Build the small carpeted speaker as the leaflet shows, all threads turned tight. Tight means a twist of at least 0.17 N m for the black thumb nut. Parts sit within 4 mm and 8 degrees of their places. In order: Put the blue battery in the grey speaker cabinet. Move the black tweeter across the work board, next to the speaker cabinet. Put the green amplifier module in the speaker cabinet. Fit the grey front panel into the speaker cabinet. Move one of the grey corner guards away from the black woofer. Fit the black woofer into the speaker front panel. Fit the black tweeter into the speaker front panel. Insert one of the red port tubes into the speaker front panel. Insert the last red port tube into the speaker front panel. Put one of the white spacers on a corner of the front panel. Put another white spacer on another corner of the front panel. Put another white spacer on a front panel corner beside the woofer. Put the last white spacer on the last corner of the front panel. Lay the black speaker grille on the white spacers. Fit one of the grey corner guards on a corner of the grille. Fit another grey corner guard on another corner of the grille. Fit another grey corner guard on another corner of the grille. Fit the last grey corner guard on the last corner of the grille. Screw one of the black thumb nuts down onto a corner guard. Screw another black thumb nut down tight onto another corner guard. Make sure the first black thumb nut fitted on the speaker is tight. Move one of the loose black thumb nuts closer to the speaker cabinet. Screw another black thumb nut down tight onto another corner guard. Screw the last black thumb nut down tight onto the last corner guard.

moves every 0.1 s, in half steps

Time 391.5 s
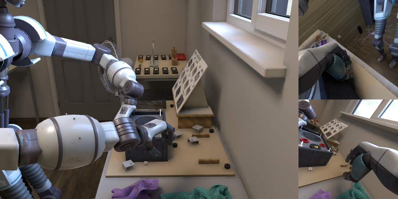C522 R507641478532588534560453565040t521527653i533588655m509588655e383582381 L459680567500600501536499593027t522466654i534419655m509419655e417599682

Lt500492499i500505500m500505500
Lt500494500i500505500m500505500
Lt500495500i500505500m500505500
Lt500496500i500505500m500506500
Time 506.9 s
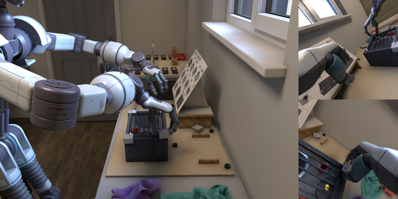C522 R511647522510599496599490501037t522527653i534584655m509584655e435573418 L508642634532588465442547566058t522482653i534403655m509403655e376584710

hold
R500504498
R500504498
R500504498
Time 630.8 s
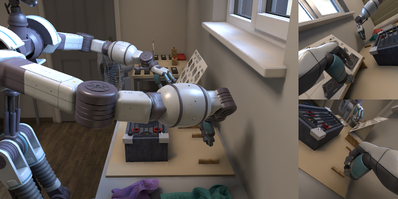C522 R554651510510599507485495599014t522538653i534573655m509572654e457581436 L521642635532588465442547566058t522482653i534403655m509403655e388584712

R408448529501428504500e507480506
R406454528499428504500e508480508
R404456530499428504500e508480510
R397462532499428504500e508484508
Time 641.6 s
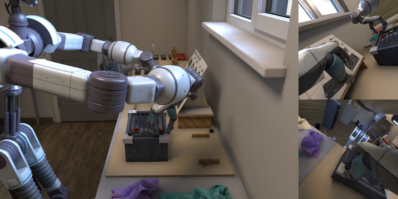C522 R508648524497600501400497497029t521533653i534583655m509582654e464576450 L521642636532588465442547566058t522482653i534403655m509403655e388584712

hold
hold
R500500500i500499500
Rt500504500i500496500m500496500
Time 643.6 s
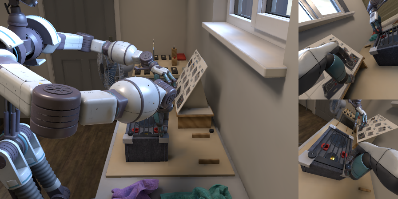C522 R508648523501600502524497597013t521540652i534575654m509574653e438572408 L520642635532588465442547566058t522482653i534403655m509403655e388584712

R500498502502548499500
R500498502502542499500
R498500501500540498500
R500500502500540498500
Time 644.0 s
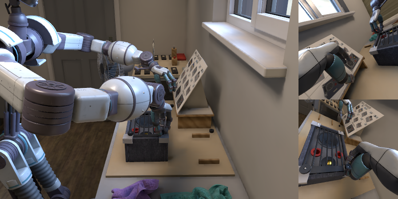C522 R508648523502600503554497584013t521540652i534574654m509574653e435570405 L521642635532588465442547566058t522482653i534403655m509403655e388584712

R500500502500540498500e495504497
R498500501500542500500t504514496m500495498
R498500501500550500500
R499500504500560498500
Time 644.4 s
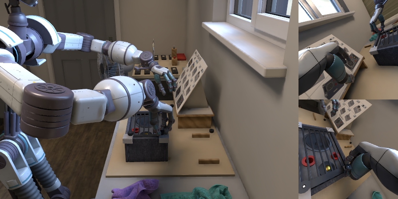C522 R508649523502600503578497562013t521540652i534574654m509574653e434572405 L521642635532588465442547566058t522482653i534403655m509403655e388584712

R499500504499570498500e517534523
R499500504498582500500
R500500506498594500500e550536558
R500500506498604500500
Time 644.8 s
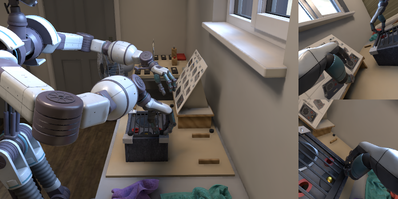C522 R507649524503600502600497509013t521540652i534574655m509574653e440580412 L520642635532588465442547566058t522482653i534403655m509403655e388584712

R500500506499606498500e569540594
R500500506496596499500
R500500506496576501500
R501500504496544501500
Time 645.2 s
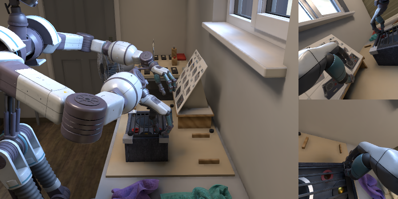C522 R507649524503600500583497445013t520541652i534574655m509574653e451588429 L521642636532588465442547566058t522482653i534403655m509403655e388584712

R501500504496518501500e516504527
hold
R500500502498502500500t506513496i498492497
hold
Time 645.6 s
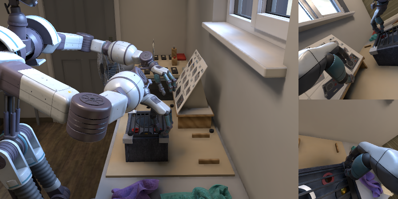C522 R507649524504600498578496438013t521541652i534574655m509574653e453589432 L520642635532588465442547566058t522482653i534403655m509403655e388584712

hold
Rt503508498i499495498m500497499
R501500502500498502500t500501500i500499500m500499500
R501498502500496502500t500499500i501500500m500501500
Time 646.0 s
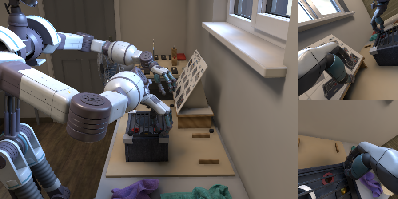C522 R507649524504600498578496438015t521540652i534576655m509575654e453589432 L520642635532588465442547566058t522482653i534403655m509403655e388584712

R501496502500496502500i500501500
R500490502500496502500t500499500m500501500
R500486502498490500500i499501500m500501500
R500482500498462500500t500496500i500504500m500503499
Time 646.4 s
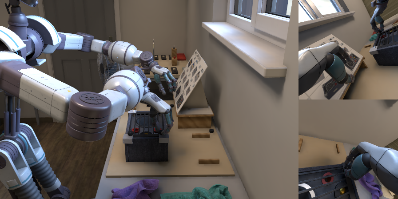C522 R508647525504600498583496444018t521538652i533577655m509577654e453588431 L521642636532588465442547566058t522482653i534403655m509403655e388584712

R498482500500432502500t500497500m500503499e465460434
R497488495500406502500t500498500m500504499e444454410
R498496493501394502500i500503500m500503500e429458404
R500500494502394500500t501499501m500502501
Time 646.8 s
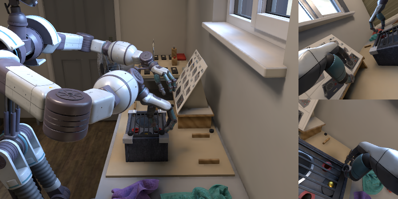C522 R507645524503600499600497508025t521536652i534581655m509581653e443579415 L520642635532588465442547566058t522482653i534403655m509403655e388584712

R501498496504402501500t501498501e443466432
R500502498504414501500
R502500499502426500500
R503498497502438500500
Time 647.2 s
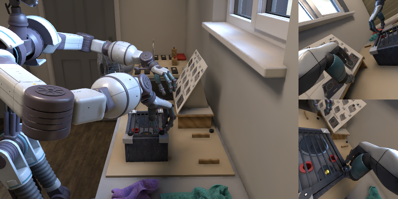C522 R507644524504600501578496563028t521534653i534582655m509582654e435573405 L521642636532588465442547566058t522482653i534403655m509403655e388584712

R501500496501448502500e496472493
R501500496501456502500
R502500499502460500500
R502502499502460500500
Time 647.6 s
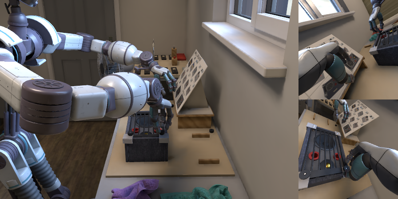C522 R508644524503600503554496584028t521534653i534582655m509582654e434569405 L521642635532588465442547566058t522482653i534403655m509403655e388584712

R502502499501460502500
R502498500501460502500
R502500500500456502500
R502502500498446501500
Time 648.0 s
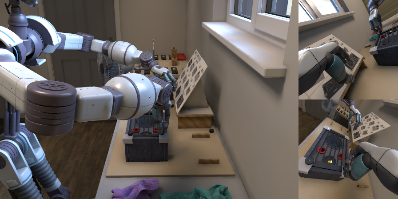C522 R508644523501600503525496597028t521534653i534582655m509582654e436570407 L521642635532588465442547566058t522482653i534403655m509403655e388584712

R502502500500436500500e529524532
R502500500500422500500e536544546
R504500501500410502500
R502502500498398501500
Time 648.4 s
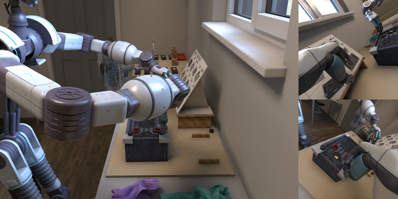C522 R508644523500600504467496594028t521534653i534582655m509582654e443578416 L520642635532588465442547566058t522482653i534403655m509403655e388584712

R503500503498390501500
R503502505496386501500e575500611
R503508505496384501500e574476615
R501512502494392500500e562472606
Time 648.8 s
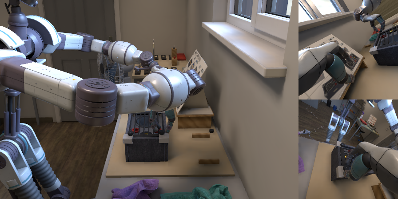C522 R508645524498600504408496539028t521534653i534582655m509582654e458579436 L521642636532588465442547566058t522482653i534403655m509403655e388584712

R500516500494406500500e546484590
R500518500494430500500e530494563
R500512498496460499500
R501508496496484499500
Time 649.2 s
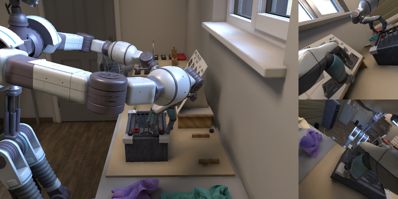C522 R508648524497600502400497498028t521534653i534582655m509582654e464577449 L520642636531588465442547566058t522482653i534403655m509403655e388584712

hold
hold
hold
hold
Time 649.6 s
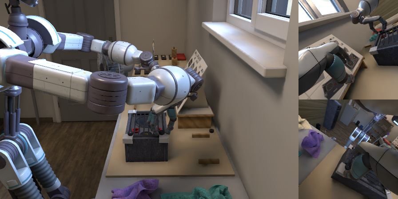C522 R508649524497600500400497497028t521534653i534582655m509582654e464577450 L521642636532588465442547566058t522482653i534403655m509403655e388584712

R500500500t500501500i500499500
R500498500t500505500i500495500m500496500
R500496500500502500500
R500498500500504500500t500505500i500495500m501496500
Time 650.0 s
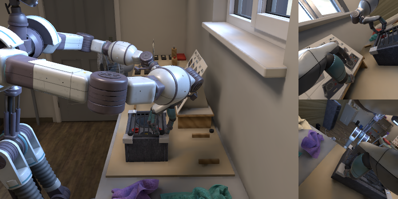C522 R508648524497600500400497498020t522538653i534578655m509579654e464577450 L521642635532588465442547566058t522482653i534403655m509403655e388584712

R500498500500506500500t500504500i500495500m501496500
R500498498500510500500t500504500i500495500m500496500
R500498498500536500500t500499500i500500499m500495500
R500500498500566500500t500506498i499497499m499498499e475508451
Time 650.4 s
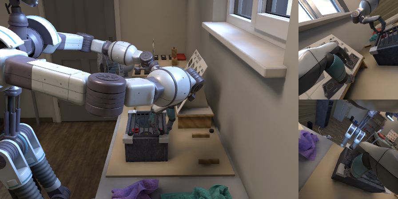C522 R508648524497600500401497517017t521539654i534576655m509576655e463578447 L521642636532588465442547566058t522482653i534403655m509403655e388584712

R501500496500592498500t501513496i498493498m499496498
R499500498502606499500t502518494i498490497m499494496e446508402
R499500498504614499500t502516495m500493497
R499500498504614499500t502516495i498490497m500493497e428500391
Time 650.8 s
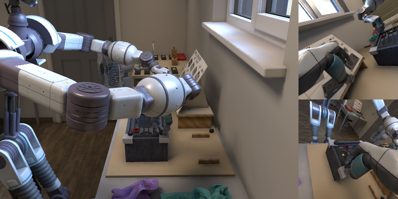C522 R508648523498600501441498581013t521542653i534576655m509575654e453579429 L521642635532588465442547566058t522482653i534403655m509403655e388584712

R498500500504608499500
R498500500502602499500
R498500501502592499500e444476428
R498500501503582497500
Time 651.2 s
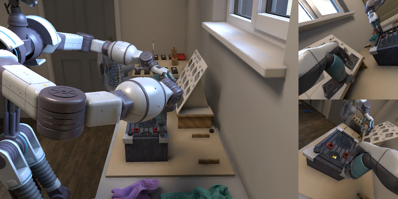C522 R508648523500600502508498600013t521541653i534575655m509575654e441576412 L520642635532588465442547566058t522482653i534403655m509403655e388584712

R498500501505568497500
R500498502505556497500e476474473
R500500502502546499500
R500500502500542498500
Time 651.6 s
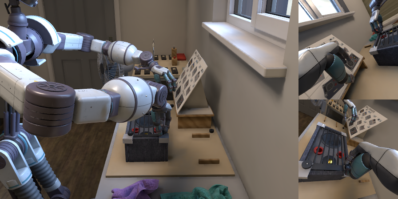C522 R508648523502600503546497589013t521541653i534575655m509574654e436571406 L520642635532588465442547566058t522482653i534403655m509403655e388584712

R500498502500540498500
R500498502500540498500
R500500502500542500500
R500500502500544500500 L500500500
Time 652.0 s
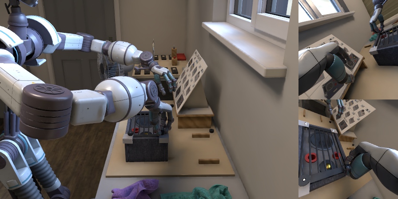C522 R507648524502600503570496571013t521541653i534575655m509574654e434572405 L521642635532588465442547566058t522482653i534403655m509403655e388584712

R499500504500552500500e504518507
R499500504500562500500
R499500504499574498500
R501500504499586498500e536538544
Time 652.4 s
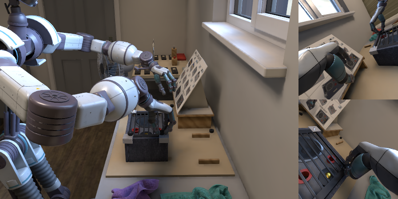C522 R507648524503600502595496531013t521541653i533575655m509575654e436577407 L520642635532588465442547566058t522482653i534403655m509403655e388584712

R501500504498600500500
R501500504498608500500e568540589
R501500504496604499500
R501500504496592499500e561536595
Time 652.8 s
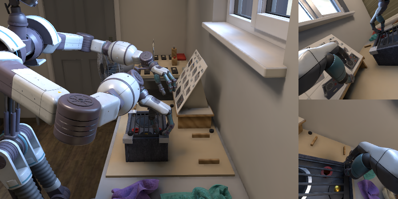C522 R507648524504600500591497458013t520541653i533575655m509575654e447586422 L521642635532588465442547566058t522482653i534403655m509403655e388584712

R501500504496566501500
R500500502496536501500
R500500502498514501500
R500500502498504501500
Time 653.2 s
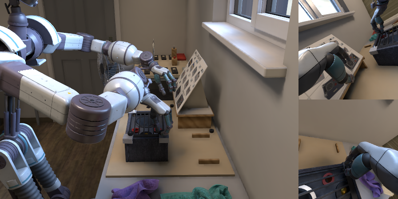C522 R507648524504600499578497438013t520541653i533575655m509575654e452590431 L521642635532588465442547566058t522482653i534403655m509403655e388584712

hold
hold
Rt503512497i499493498m500495498
R500502500t501503499i500498499m500499499
R500500500500498502500t500499500i500501500m500501500
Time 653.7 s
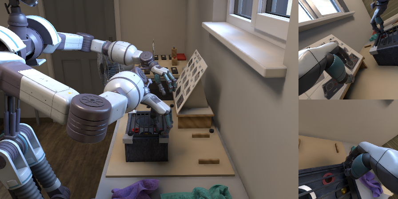C522 R507648524504600499578496438015t520540653i534575655m508576654e452590432 L520642635532588465442547566058t522482653i534403655m509403655e388584712

R500498502500496502500
R500494502498494501500t500499500i500501500m500501500
R500488500498490500500m500501500
R500482498500464500500t500497500i500503500m500503500e484470463
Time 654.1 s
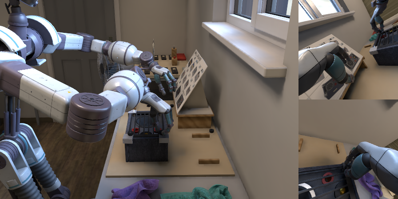C522 R508647525504600498583496444018t520539653i534577655m508578654e452589431 L521642636532588465442547566058t522482653i534403655m509403655e388584712

R499482498500434502500t501495500i500506500m500505500e465460434
R497488495500406502500e444458410
R497496495502392500500m500502500e430460402
R500500494502396500500
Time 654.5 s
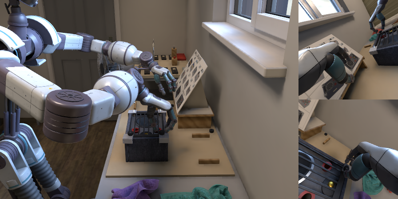C522 R507645524504600499600496508028t521534653i534582655m508582654e443580415 L520642635532588465442547566058t522482653i534403655m509403655e388584712

R499498496504404501500
R500500498504414501500e456466452
R503500497504426501500
R503498497502438500500
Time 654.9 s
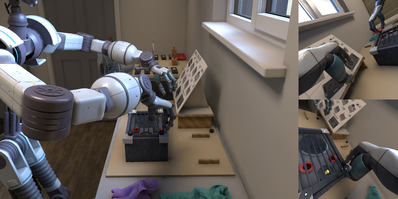C522 R507644524504600501578496562028t521534653i534582655m508582654e434573405 L521642636532588465442547566058t522482653i534403655m509403655e388584712

R503502497501448502500
R502500499502456500500
R502500499502460500500
R500500498501460502500
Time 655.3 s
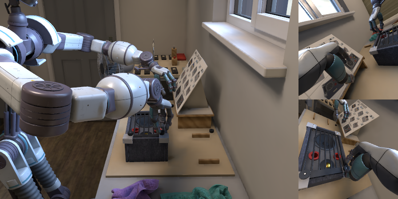C522 R508645524503600502554496584028t521534653i534582655m508582654e434570405 L521642635532588465442547566058t522482653i534403655m509403655e388584712

R502498500501460502500
R502500500501458502500
R502502499500456500500e515508514
R502502499500446500500
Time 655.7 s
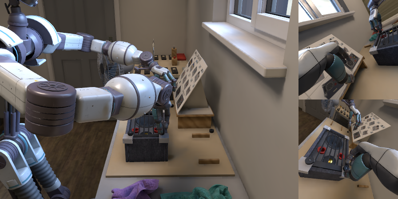C522 R508644523502600504525496597028t521534653i534582655m508582654e436571407 L520642635532588465442547566058t522482653i534403655m509403655e388584712

R502500500500434502500
R502500500498420501500e539550551
R504500501498406501500
R503502503498396501500
